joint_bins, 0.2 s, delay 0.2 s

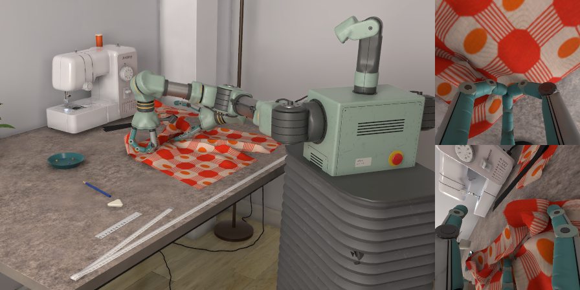R joints 77 -23 -88 38 -153 21 42, 674 345 50, 64 70 -31, -21 -23 -95, 142, tips 0 -82 147, 71 41 147, -71 41 146. L joints 86 3 78 79 52 126 72, 481 528 20, 1 -1 -100, -95 -30 0, 3, tips 0 8 132, 8 -5 133, -9 -5 132. Torso joints 153. Camera -1221 874 655, 89 -31 -33, -33 -95 2

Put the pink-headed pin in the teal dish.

128 128 128 128 128 128 128 255 128 128 128 128 128 128 128 128 128 128 128 128 129 128 127 124 0 128 128 128 128 128 128 128 128 128 128
